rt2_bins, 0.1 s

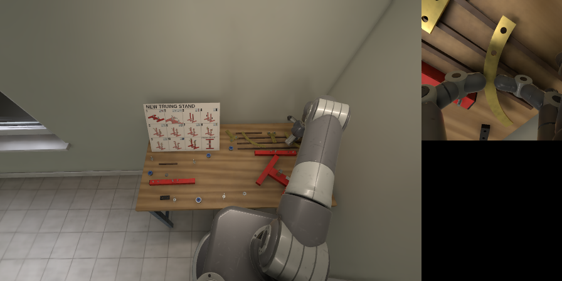R 723 -194 36, -1 1 -100, 72 -69 -1, 10, tips 0 -20 158, 30 95 176, 0 13 160, -30 96 176. Base. Camera 10 171 980, 54 12 -83, 22 -98 0

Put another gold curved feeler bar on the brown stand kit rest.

0 128 128 123 128 128 130 255 128 128 128 128 128 128 128 128 128 128 128 128 128 128 128
